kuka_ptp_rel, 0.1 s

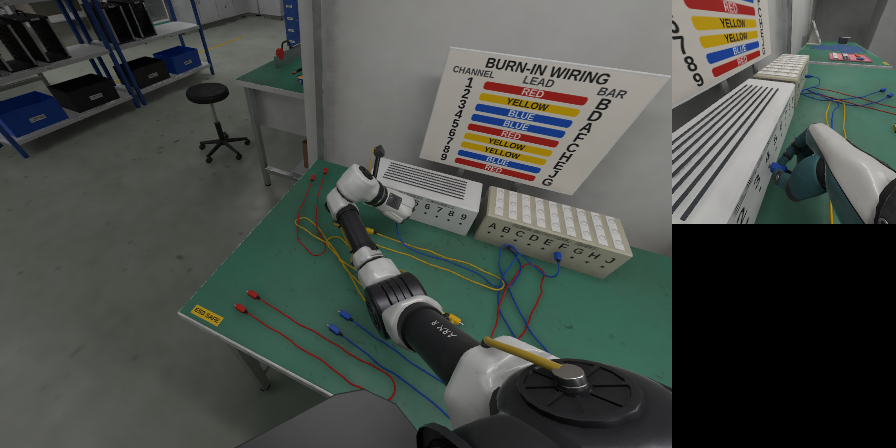R joints 41 10 55 -42 -98 142, 543 -477 874, 37 -45 -81, -77 -63 0, 0, tips 17 38 123, 16 59 124, 7 45 63, -10 43 56, -22 42 51. Torso joints 334. Base. Head -25 44. Camera 87 -38 1435, 62 -30 -73, -42 -91 2

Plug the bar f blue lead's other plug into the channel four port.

PTP_REL {A1 0.85, A2 0.02, A3 -1.63, A4 -0.17, A5 0.01, A6 0.84}
